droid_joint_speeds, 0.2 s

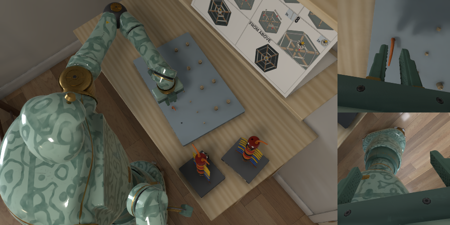R joints 117 46 -80 139 -102 116 -123, 282 -159 293, 0 0 -100, 0 -100 0, 110. L joints 83 71 -95 134 -135 96 149, 336 283 84, 1 -1 -100, 92 39 0, 20. Torso joints 340. Base. Camera 399 -243 1187, -6 40 -92, 99 -10 -11

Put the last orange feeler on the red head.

[0.00, 0.00, 0.00, 0.00, 0.00, 0.00, 0.00, 0.00, -0.17, -0.04, -0.06, -0.09, -0.11, -0.17, 0.03, 0.82, 0.000, 0.000, 0.000, 0.00]
